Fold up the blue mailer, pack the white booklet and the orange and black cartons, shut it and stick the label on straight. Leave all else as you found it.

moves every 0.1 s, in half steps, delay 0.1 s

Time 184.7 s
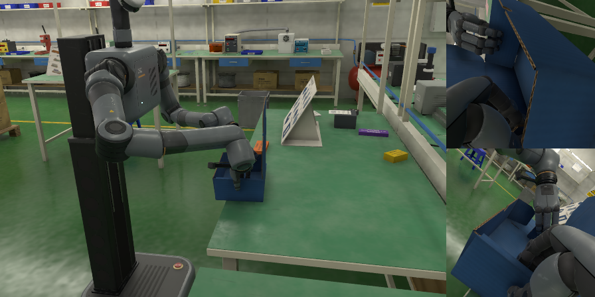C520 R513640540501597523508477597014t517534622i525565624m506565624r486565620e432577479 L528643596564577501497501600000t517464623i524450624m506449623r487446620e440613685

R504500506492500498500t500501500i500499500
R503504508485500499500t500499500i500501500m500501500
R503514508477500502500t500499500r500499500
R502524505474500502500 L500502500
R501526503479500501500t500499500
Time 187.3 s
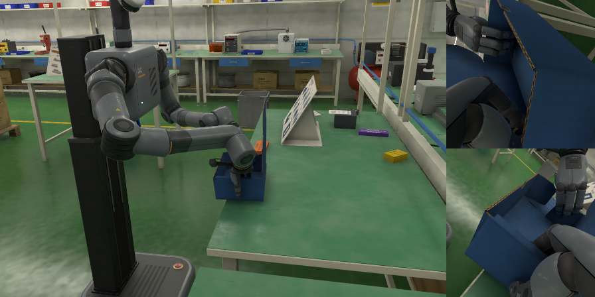C520 R513647539500600500508500600004t517540621i525560624m506560623r486560620e436576480 L528643596564577501497501600000t517464623i524451624m506449623r487449620e440613685

R499498497 Li498521488m500503498r500502499
hold
R501500498
hold
L500502500
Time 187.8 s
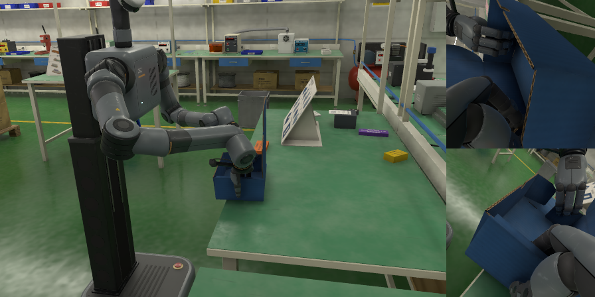C520 R513647538500600500508500600004t517540621i525560624m506560623r486560620e436576480 L528643596564577501497501600000t517464623i524451624m506449622r487449620e440613685

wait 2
Lt502488496i499511495m500501499r500501500
Lt501500500i500501500m500501500r500501500
Lt500501500i500499500m500499500r500499500
Lt500501500i500498500m500498500r500498500
Lt500501500i500497500m500497500r500497500
Lt500502500i500497500m500497500r500496500
Lt500508500i501488500m500490501r499489500
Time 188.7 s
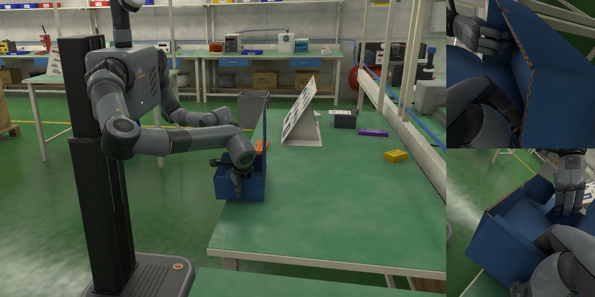C520 R513647538500600500508500600004t517540621i525560624m506560623r486560620e436576480 L528643596564577501497501600004t517468623i524448624m506446623r487446620e440613685

Lt500513500i501484501m500484502r499485501
Li501485501m500485502r499488501
Li501489501m500490501r499490501
hold
Li500497500
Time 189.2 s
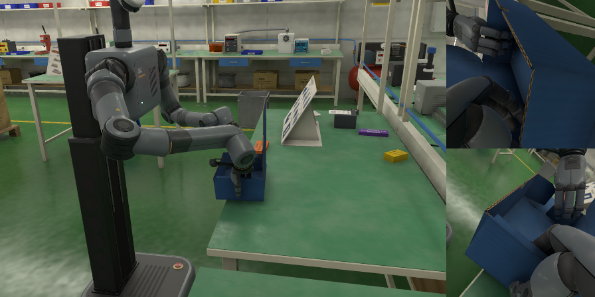C520 R513647538500600500508500600004t517540621i525560624m506560623r486560620e436576480 L528643596564577501497501600034t516480623i526430625m506429625r485430621e440613685

hold
hold
L499498502500502500500
Rt504519492i499486495m500494499r500496498 L500498504500504500500
L501498512501510503500
L500496518502516505500
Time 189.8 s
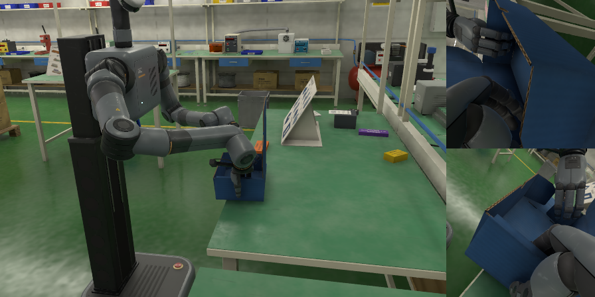C520 R513647538500600500508500600004t517540621i525560624m506560624r486559620e436576480 L528643597563577500500501600036t516481623i526428625m506428625r485428621e440613686

L494484521500516504500
L478466520501514503500t500498500
Rt504520491r500498499 L461448518
L449434516
L458442512
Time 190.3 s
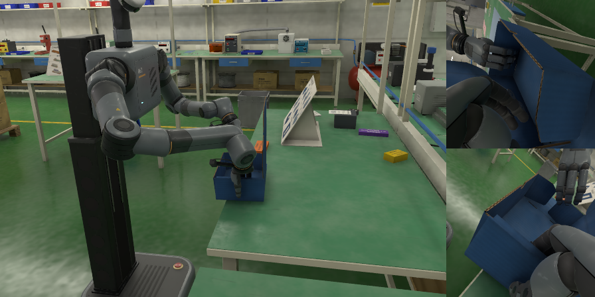C520 R513647538500600500508500600004t517539621i525560624m506559624r486559620e436576480 L522634602561579493511500599035t516479623i526428625m506428625r485428621e444605697

L479472505500502500500
R500500500
L502502501
hold
Rt503519492 Le512490508
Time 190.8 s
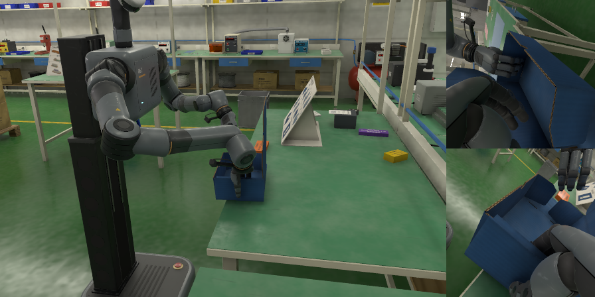C520 R513647538500600500508500600004t517539621i525560624m506559624r486559620e436576480 L518629604561579493512500599034t516479623i526428625m506428625r485428621e441602701

Rt503518493i499488496r500499500 L498498499e533464528
Rt503517494i499489496m500496499 L501498498e549440541
Rt503516494 Le554432539
Rt503515494r500498499 L500502500499500502500e551432533
Ri499489496 Le547434526
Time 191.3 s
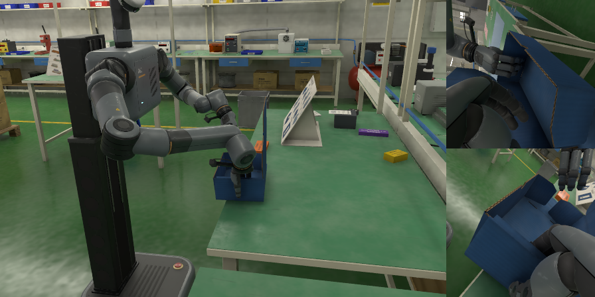C520 R513647538500600500508500600004t517539622i525560624m506560625r486559620e436576480 L518629603561579493511500599034t516479623i526428625m506428625r485428621e450592708

Le545434518
L498500499e543438513
Le537442510
Le536444505
Le535444502
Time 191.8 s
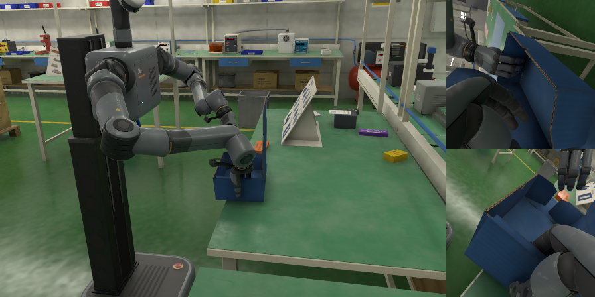C520 R513647538500600500508500600004t517539622i525560624m506560625r486559620e436576480 L518629603561579493511500599034t516479623i526428625m506428625r485428621e464572713

Le532450499
Rt503514495i499490497 Le529454497
Le526454498
R502498501 L500498496499500502500t500498500i500504500m500503500r500503500e524466492
R508494497500502500500 L499488475488492505500t500495500i499506500m500505500r501506500e517500489
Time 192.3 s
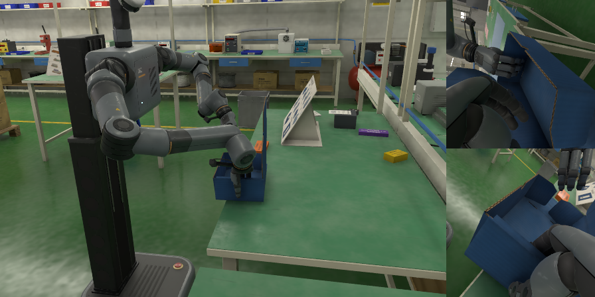C520 R513647538500600500508500600004t518539622i525560624m506560625r486559620e436576480 L518628603561579493511500599033t517479623i526429625m506429625r485428621e472560712

R518488496500506500500t503516494i499489496m500495498r500499500 L496478451477484506500i499506500m500505500e508540484
R535490493500508500500 L494474441471480508500t500496500i499506500m500505500r501506500
R549494492500512500500 L497474440471480508500t500496500i499506500m500505500r501506500
R552500491500512500500 L499474441471478508500t500496500i499506500m500505500r501506500
R547504492500510500500 L497474440471478508500t500496500i499507499m500505500r501506500
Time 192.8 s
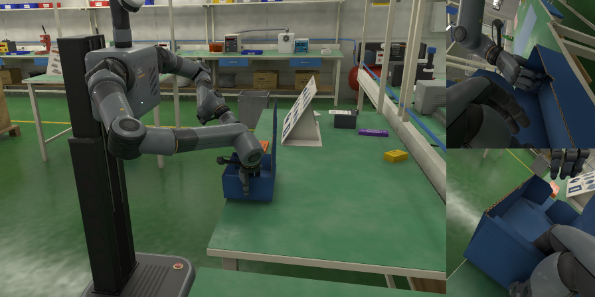C520 R523645536500600500516500599004t517539622i525560624m506560625r486559620e441577483 L517622588557581484492524597018t517472623i525439625m506437625r486438621e473575706

R530508493500508500500 L495472439471480508500t500496500i499507499m500505500r501506500
R513512496 L496474442472480506500t500496500i499506500m500505500r501506500
L494476441472480506500t500496500i500504500m500505500r501506499
R500502500 L493482440471480508500t500495500i500504500m500505500r500505499e484572443
L489492438471480508500t500495500m500505500e476572436
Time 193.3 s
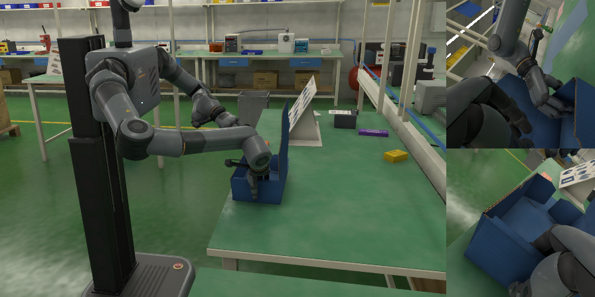C520 R527647536499600500519500598004t517539622i525560624m506560625r486559620e444578485 L515616573555580475473545585005t517467623i524446625m506444625r487446621e470591696

L486500439472478506500t500495500m500504500
L484506440472478506500t500495500
L482510439471480508500t500495500
L482510439471480508500t500498499i500502499m500501499e449554424
L483510437471480508500t501492497i500505498m500503498e452544423
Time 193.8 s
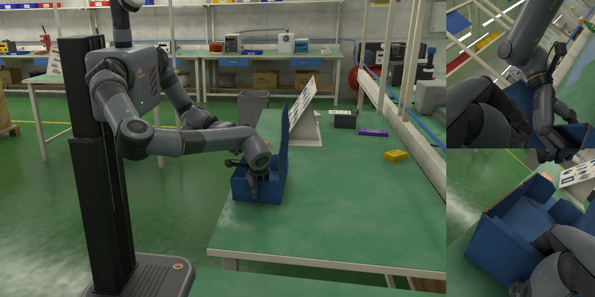C520 R527648535500600500519500598004t517539622i525560624m506560625r486559620e444578485 L511616555555576465454562563000t517461624i524448625m506448625r487448621e460611677

L481512436471480508500t502485494i499509496m500505498e452534423
L483510442474482507500t501492497i500505498m500502499
L489506465485488503500t501498499i500502499m500500501
L495502488t501499500
Li500502500
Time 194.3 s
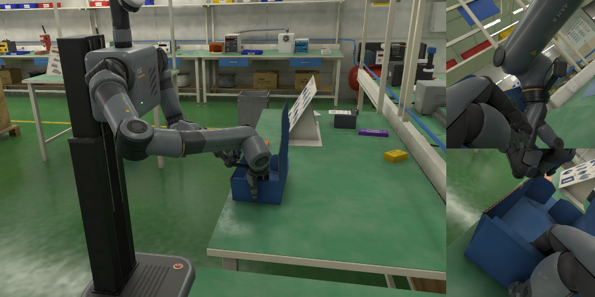C520 R527648535500600500519500598004t517539622i525560624m506560625r486559620e444578485 L507618541557571459443570542000t516460623i524449624m506449625r487448621e448619658

Lm500501499
Lt501497499i500503499
hold
L500498500
R500498500
L499498502
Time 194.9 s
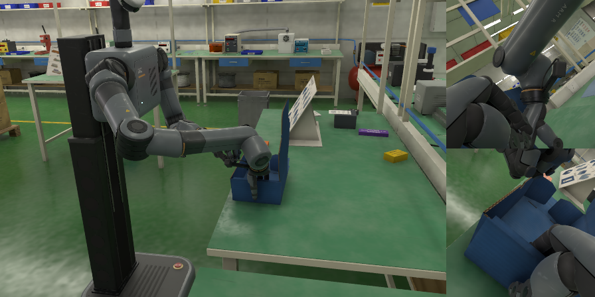C520 R527648535500600500519500598004t517539622i525560624m506560625r486559620e444578485 L507618542557571459443570542000t517460623i524449624m506450624r487448621e448619658

hold
Li500502499
hold
Rt502512496i500491497m500496499 L504510497
Rt502509497i500493498m500497499r500499500 L510530494498504499500
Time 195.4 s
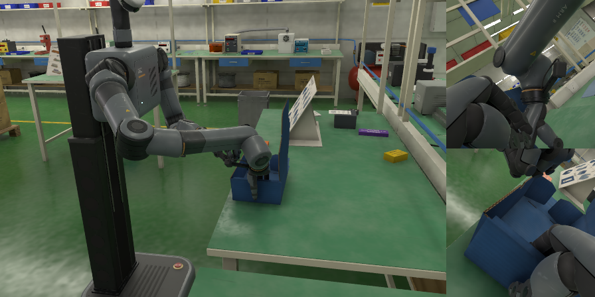C520 R527647535500600500519500598004t517539622i525560624m506560625r486559620e444578485 L507619542557571459443570542000t517460623i524449624m506450624r487448621e448619658

Rt502508497i500494498 L515544492498506499500
Rt502507498m500498499r499500500 L516548490500506500500
Rt502506498i500495498 L513536493
Rt501505499 L505516498
Rr500501500 L500502500
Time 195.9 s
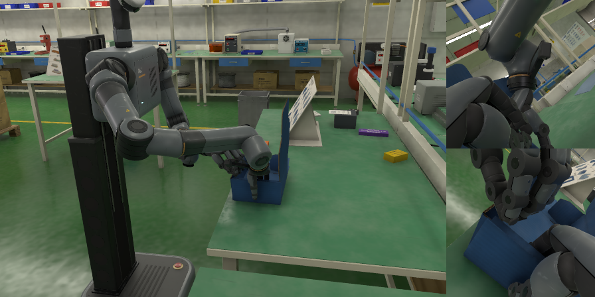C520 R527647535500600500519500598005t518538623i525560624m506560625r486559620e444578485 L510628540555571456444571544000t517460623i524449624m506450624r487448621e450619658

Ri500496499
L500500500
L500502500
L500506500
L500510500
L500510500
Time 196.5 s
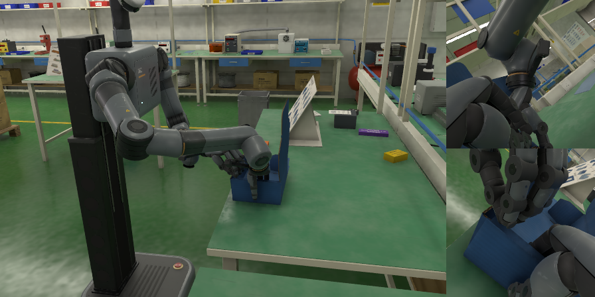C520 R527647535500600500519500598006t518537623i525560624m506560625r486560620e444578485 L510629539555571456444571544000t517459623i524448624m506450624r487448621e449619658

L500512500
L500514500t501490496i499508497m500503498
L500516500t503481491i499514494m500506497
L503520499t503478489i499516493m500508496
L503520499t503482492i499514494m500507497
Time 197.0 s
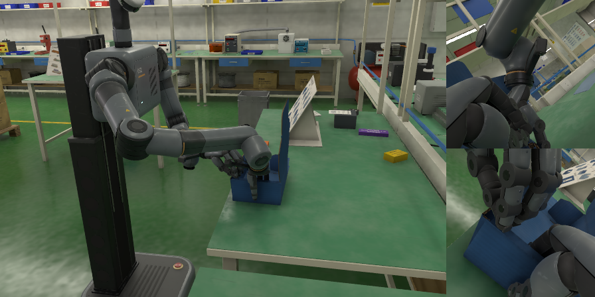C520 R527647535500600500519500598006t517537623i525560624m506560625r486560620e444578485 L510631539556570456445571544000t516454621i524448625m506449624r487448621e449619658

L504522500t502492496i499510496m500505498
L504524500t501501499i500505498m500502499
L504528500t500507502i500502500m500501500
L505530498t500508502m500501500
L505532498t500500499i499509497m500504498
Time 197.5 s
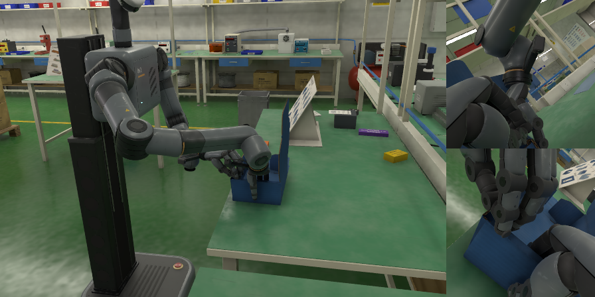C520 R527647535500600500519500598006t517537623i525559624m506559625r486560620e444578485 L510632539556570455445572543000t517451618i524444626m506447625r487448621e449619658

L505534498t501492495i499515493m500508496
Lt502490495i498519493m500510496r500504500
Lt501494498i499515494m500509496
Rt501507498 Lt501499501i499512496m500508498
Lt500503503i499510497m500507498
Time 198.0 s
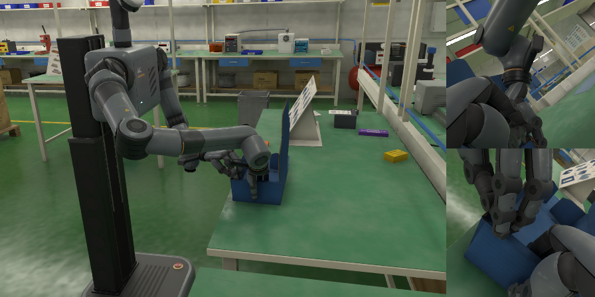C520 R527647535500600500519500598006t517537623i525559624m506559625r486560620e444578485 L509632539556569455446572543000t517449617i524445626m506446625r487452621e449619658

Rt502513496i500495499m500498500 L500510509504500505500t500506504i499507498m500504499r500498501e503498513
Rt504520492i500491497m500496499r500499500 L492476525505502507500t500517505i501494501m500493500r499492501e497498528
Ri499490496m500495498 L493450539510504512500t500525505i501485500m500485500r498474502e501496537
Ri499488496m500493498 L509442552516506517500t500527503i502477499m500482500r498474500e524486541
R497496501t503518493r500499500 L527454557520510522500t500520501i502483498m500489499e553472545
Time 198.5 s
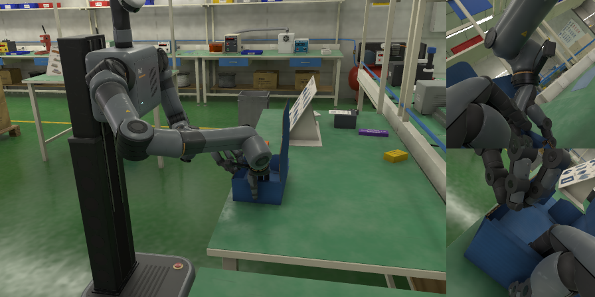C520 R527647535500600500519500598004t517539623i525560624m506560625r486560620e444578485 L509626546551575458442566548015t517468623i525437627m506437626r486436623e449618663

R497492501 L536460557524512523500m500489499
R487490503500498500500r500499500 L541466557525512526500i500497499r500497499
R470492507500496500500e480486483 L539466556526512529500m500495500
R453496509500494500500 L537468559525514526500
R443498511500494500500 L535470563524516523500
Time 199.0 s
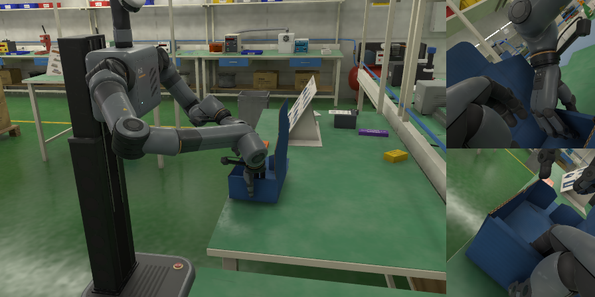C520 R523645536500600500518500598004t518539623i525560625m506558625r486559620e442577483 L519617562527592473436538566043t516483624i526423625m506423625r485423621e468607675

R443500511500494500500 L533480571519522519500
R448502509500494500500 L528488582512530511500
R460506509500494500500 L526496590509534505500
R477512506 L524500593507536504500
R490514502 L524500593507538504500
